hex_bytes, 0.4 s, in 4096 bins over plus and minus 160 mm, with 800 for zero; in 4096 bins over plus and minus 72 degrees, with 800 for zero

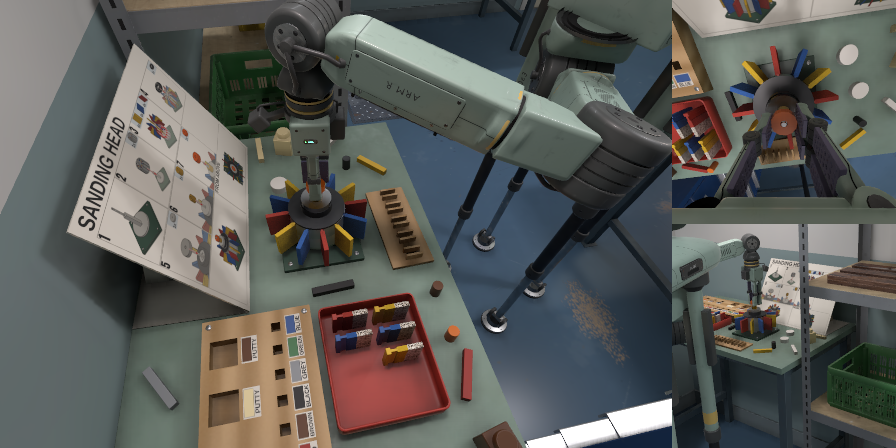R -34 442 426, 0 100 0, -2 0 100, 29. Base. Camera 1392, 0 79 61, 100 0 0

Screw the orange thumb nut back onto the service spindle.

7FF802804803800D9AD58800800800
